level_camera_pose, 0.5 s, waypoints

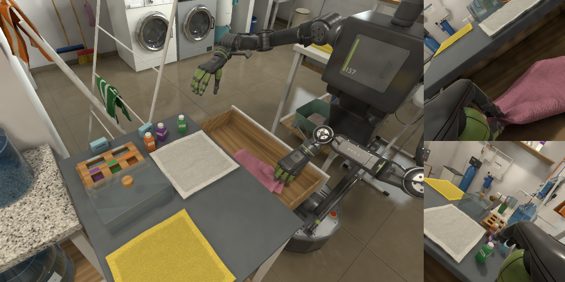R 14 503 797, -16 91 -37, -61 -39 -69, 89, tips 15 -5 124, 21 97 127, 4 99 125, -13 100 122, -27 96 106. L 302 715 560, -16 99 2, 81 12 57, 2, tips 15 -35 123, 22 -50 126, 4 -55 122, -12 -47 122, -28 -49 109. Base. Camera 1495, 4 70 72, 100 -6 0
R504626449484591463439461431089t500500500i500500500m500500500r500500500l500500500 L576679390484599502581512557002t500500500i500500500m500500500r500500500l500500500 B500500500

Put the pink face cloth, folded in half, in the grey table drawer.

R504626449484591462439461431090i500504498l499503499 L582683388488599504581508559000t504468484i496522489m500502499l500499500
